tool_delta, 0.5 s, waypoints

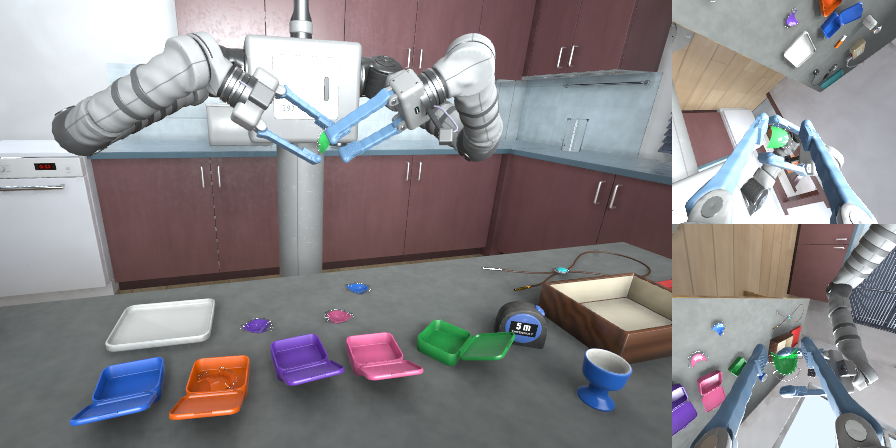R -28 73 693, 83 52 18, 40 -80 45, 54. L 12 71 653, -84 54 0, -37 -58 -72, 50. Camera 366, 1 33 95, 100 -3 0

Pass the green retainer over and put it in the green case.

R500500500500500500495 L480500517501498501500
